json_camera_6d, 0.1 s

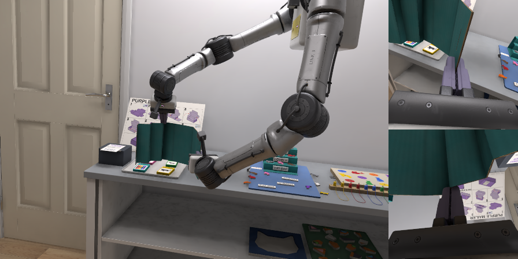R -121 -43 1406, -3 75 66, -100 -8 5, 1. L 18 97 1226, -17 -20 96, 98 4 19, 1. Base. Camera 1250, 7 -98 -19
{"right": {"position": [-0.121, -0.043, 1.406], "rotation": [-0.090, 0.655, -0.750, -0.996, -0.081, 0.049], "gripper": 0.001}, "left": {"position": [0.018, 0.097, 1.226], "rotation": [0.074, -0.978, -0.194, 0.982, 0.037, 0.185], "gripper": 0.001}, "base": [0.000, 0.000, 0.000]}

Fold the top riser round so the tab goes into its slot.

{"right": {"position": [-0.131, -0.036, 1.369], "rotation": [-0.011, 0.655, -0.755, -0.997, -0.067, -0.043], "gripper": 0.000}, "left": {"position": [0.021, 0.094, 1.237], "rotation": [0.075, -0.977, -0.198, 0.981, 0.037, 0.189], "gripper": 0.000}, "base": [0.000, 0.000, 0.000]}
